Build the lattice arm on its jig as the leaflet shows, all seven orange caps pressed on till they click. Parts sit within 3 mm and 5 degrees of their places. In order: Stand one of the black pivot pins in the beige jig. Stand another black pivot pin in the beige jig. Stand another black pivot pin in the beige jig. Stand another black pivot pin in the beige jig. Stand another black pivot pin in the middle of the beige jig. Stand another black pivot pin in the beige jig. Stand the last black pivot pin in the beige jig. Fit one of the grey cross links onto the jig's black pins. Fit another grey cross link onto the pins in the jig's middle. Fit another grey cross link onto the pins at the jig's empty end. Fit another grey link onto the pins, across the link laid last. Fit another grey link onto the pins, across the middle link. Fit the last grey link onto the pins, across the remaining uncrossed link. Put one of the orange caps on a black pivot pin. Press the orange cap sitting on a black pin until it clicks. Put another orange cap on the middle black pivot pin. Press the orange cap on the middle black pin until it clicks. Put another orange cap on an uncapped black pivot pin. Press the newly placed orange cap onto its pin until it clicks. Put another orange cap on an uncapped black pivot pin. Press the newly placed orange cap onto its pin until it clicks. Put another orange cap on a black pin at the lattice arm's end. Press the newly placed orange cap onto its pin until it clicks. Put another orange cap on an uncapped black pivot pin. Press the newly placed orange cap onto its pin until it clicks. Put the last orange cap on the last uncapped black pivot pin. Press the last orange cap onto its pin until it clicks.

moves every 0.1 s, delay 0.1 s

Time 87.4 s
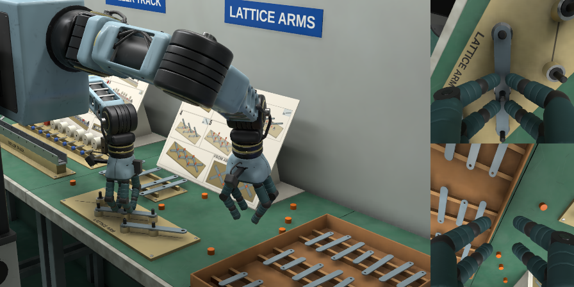C519 R516631536506599513410499544024t518480631i519520631m481520631r481480631e489543465 L444654591500600500526500597015t519516630i519485630m481486630r481515630e402583653

L499487500t500505501i500494501m500493501r500506501
L499478503500499500500t500501500m500498500r500501500
L496479520500493500500t500499500i500501500m500501500
L494486538500487500500i500499500m500501500r500499500
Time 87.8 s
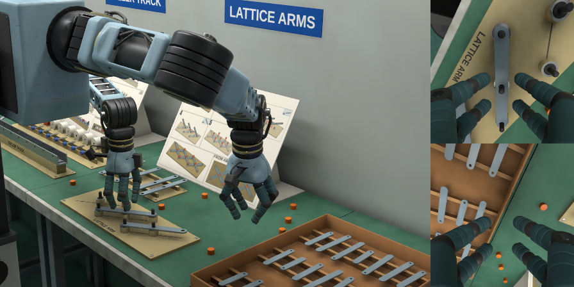C519 R516631536506599513410499544024t518480631i519520631m481520631r481480631e489543464 L444648593500600500523500597026t519521631i519479631m481479631r481520631e402580656

L492493553500482500500t500495498i500507498m500507498r500493498
L492498558500480500500t500499500i500501500m500501500r500499500
L492501559500479500500t500494499i500509498m500508498r500492498
L492502559501479501500t500501501i500499501m500498501r500502501
